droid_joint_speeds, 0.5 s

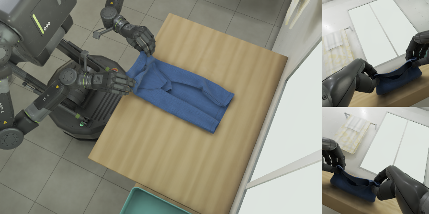R joints 15 39 -60 132 -62 -52 92, 411 -52 59, 78 36 -51, 55 1 84, 0, tips 16 43 122, 19 59 125, 4 58 125, -13 52 122, -28 55 109. L joints 17 46 -62 135 -63 -56 98, 408 84 59, 79 -33 -52, -55 -1 -84, 0, tips 16 -46 121, 20 -60 126, 4 -57 124, -12 -53 122, -27 -55 109. Torso joints 219. Base. Camera 754 -412 1074, -18 30 -94, 89 45 -3

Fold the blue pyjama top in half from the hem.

[0.63, -0.08, 0.18, 0.12, 1.38, -0.41, -0.59, 1.00, 0.000, 0.000, 0.000, 0.000, 0.000, 0.000, 0.000, 0.000, 0.000, 0.000, 0.000, 0.000, 0.000, 0.000, 0.000, 0.65, -0.05, 0.19, 0.13, 1.42, -0.31, -0.56, 1.00, 0.000, 0.000, 0.000, 0.000, 0.002, -0.001, 0.000, 0.000, 0.000, 0.000, 0.002, 0.000, 0.000, 0.000, 0.000, -0.001, 0.000, 0.000, 0.000]
